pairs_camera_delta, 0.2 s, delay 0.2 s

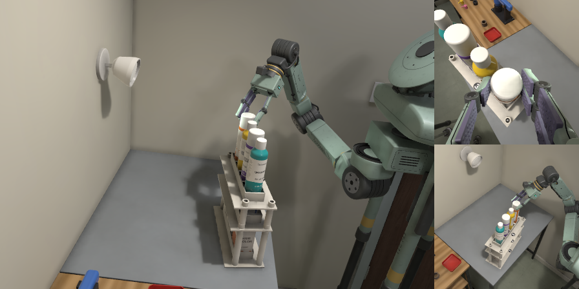R 100 -86 1183, -48 87 -15, -78 -34 52, 45. Base. Camera 800, 11 -90 -43

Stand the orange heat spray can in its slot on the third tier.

position x=+1 y=-1 z=+0 rotation rx=+0.1 ry=+0.0 rz=+0.1 grip=+12 | base forward=+0 left=+0 turn_left=+0.0
